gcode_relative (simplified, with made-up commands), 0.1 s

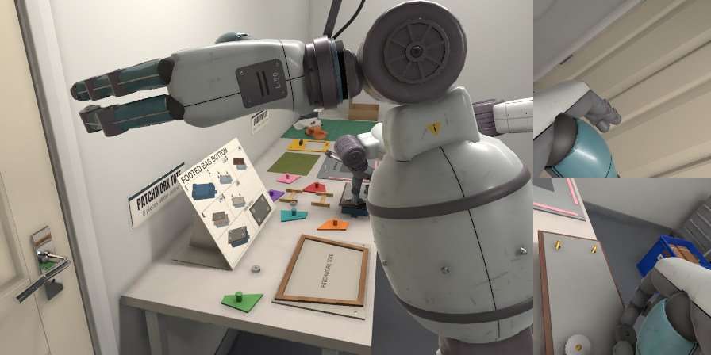R 623 -569 45, 0 -1 -100, -66 -75 0, 10, tips 23 36 133, 26 77 136, 9 56 79. L 839 366 587, 89 -45 -9, -43 -88 19, 119, tips 21 14 152, 30 -130 154, 6 -130 154. Base. Camera 608 736 636, 26 -89 -36, -96 -28 -1

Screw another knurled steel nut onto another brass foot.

T1 G91 G1 X0.9 Y-1.2 Z0.1 A0.0 B0.1 C12.0 S15.8
T1 M100 (thumb) 0.3 -3.5 1.0
T1 M100 (index) 0.0 3.1 0.0
